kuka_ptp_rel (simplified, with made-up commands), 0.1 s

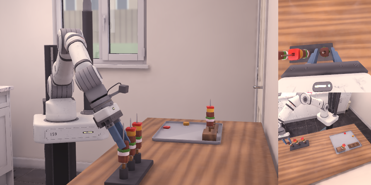R joints -4 53 61 31 54 106, 805 146 129, 23 44 -87, 88 -47 0, 43. Torso joints 510. Base. Camera 1973 -102 432, -96 25 -12, 25 97 0

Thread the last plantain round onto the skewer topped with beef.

GRIP(45.6)
